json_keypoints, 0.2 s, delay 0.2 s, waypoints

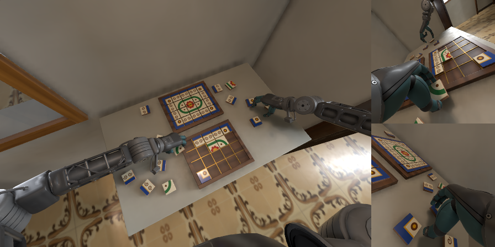R 431 -508 62, 5 1 -100, 95 32 5, 59, tips 15 10 124, 24 83 126, 7 83 126, -10 40 66. L 382 -34 61, -1 -11 -99, -27 96 -10, 46, tips 15 -16 124, 24 -78 126, 7 -77 125, -10 -42 57. Base. Head -19 67. Camera 215 -19 733, 37 -13 -92, -33 -95 0
{"right": {"points": [424.7, -509.9, 181.8, 393.3, -520.9, 60.0, 467.8, -495.7, 64.0], "thumb": [15.0, 9.7, 124.2], "index": [23.7, 83.4, 125.5], "middle": [6.5, 83.4, 125.5], "ring": [-9.8, 40.3, 65.9]}, "left": {"points": [382.6, -20.6, 180.4, 372.7, -2.1, 57.7, 390.9, -65.5, 64.6], "thumb": [15.0, -16.1, 124.4], "index": [24.0, -77.5, 125.5], "middle": [6.6, -77.2, 125.2], "ring": [-10.2, -41.8, 57.5]}, "base": [0.0, 0.0, 0.000], "head": [-0.333, 1.169]}

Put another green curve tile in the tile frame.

{"right": {"points": [438.4, -586.0, 178.5, 404.6, -601.0, 57.7, 476.7, -568.8, 59.4], "thumb": [15.1, 8.9, 124.3], "index": [23.6, 83.6, 125.6], "middle": [6.5, 83.8, 125.5], "ring": [-9.8, 39.9, 65.6]}, "left": {"points": [353.6, -96.2, 179.6, 346.4, -87.1, 57.3, 357.2, -138.0, 64.1], "thumb": [15.8, -23.3, 123.9], "index": [23.4, -73.3, 124.9], "middle": [6.5, -73.2, 124.3], "ring": [-10.1, -41.0, 58.2]}, "base": [-0.1, 0.0, 0.000]}
